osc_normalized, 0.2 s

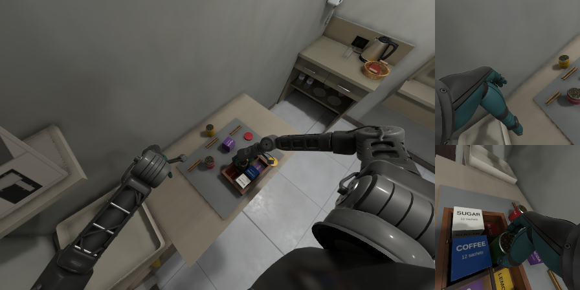R 352 -379 92, -1 1 -100, 67 74 0, 51, tips 15 12 124, 24 78 126, 7 79 125, -10 42 56. L 517 -50 357, 0 0 -100, -98 18 0, 96, tips 15 12 123, 21 -106 124, 4 -106 125, -13 -107 122. Base. Camera 207 -45 927, 34 -33 -88, -69 -72 0

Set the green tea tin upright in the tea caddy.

[-0.003, -0.004, -0.004, 0.000, 0.000, 0.000, 0.24, 0.000, 0.000, 0.000, 0.000, 0.000, 0.000, 0.000, 0.000, 0.000, 0.000, 0.000, 0.000, 0.000, 0.000, 0.000, 0.000, 0.000, 0.000, -1.00, 0.000, 0.000, 0.000, 0.000, 0.000, 0.000, 0.000, 0.000, 0.000, 0.000, 0.000, 0.000, 0.000, 0.000, 0.000]
